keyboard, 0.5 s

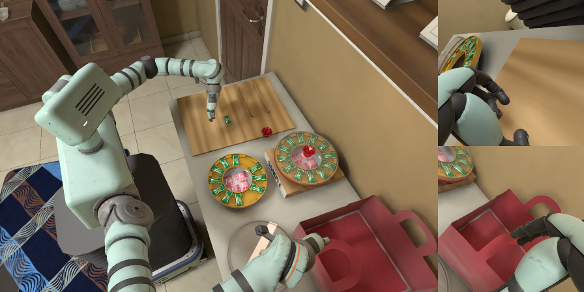R 177 697 139, 0 100 0, 90 0 43, 81, tips 13 -10 103, 18 89 104, 3 90 105. L -77 902 751, 0 100 -2, 5 2 100, 22, tips 13 -15 91, 13 -64 91, 5 -37 62. Base. Camera 955, -4 84 55, 100 5 0

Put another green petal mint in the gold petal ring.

L> a14 f3 w140 k1 q8
